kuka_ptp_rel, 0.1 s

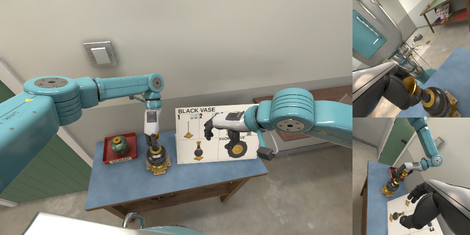R joints 75 48 -83 125 -115 56 -160, 385 -82 1084, 0 0 -100, 51 86 0, 46, tips 15 17 124, 24 77 125, 6 78 126. L joints 77 20 -98 60 115 -94 -130, 425 154 975, -1 -2 -100, 98 22 -2, 25, tips 15 -26 123, 24 -65 125, 5 -66 125. Torso joints 441. Base. Camera 108 12 1494, 65 10 -76, 15 -99 0

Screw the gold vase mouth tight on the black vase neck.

R: GRIP(46.0)
L: PTP_REL {A1 0.71, A2 -2.22, A3 -1.79, A4 0.71, A5 -3.90, A6 -2.72, A7 -8.37}
L: GRIP(15.3)
L: SET_thumb({thumb_x 0.0, thumb_y 16.0, thumb_z 4.0})
L: SET_index({index_x 1.0, index_y -10.0, index_z 3.0})
L: SET_middle({middle_x 0.0, middle_y -8.0, middle_z 4.0})
